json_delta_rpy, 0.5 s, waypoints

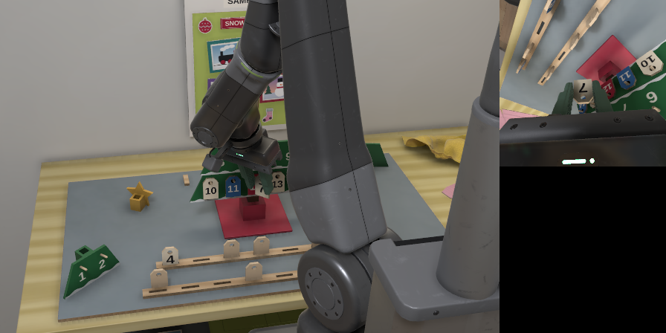R 451 47 161, 19 -27 -94, 72 69 -5, 30. Base. Camera -545 274 838, 83 -17 -53, -19 -98 1

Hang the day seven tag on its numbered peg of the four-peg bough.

{"arm": {"position": {"x": 39.2, "y": 13.0, "z": 23.3}, "rotation": {"roll": -0.3, "pitch": 0.8, "yaw": 41.6}, "grip": 0.00}}
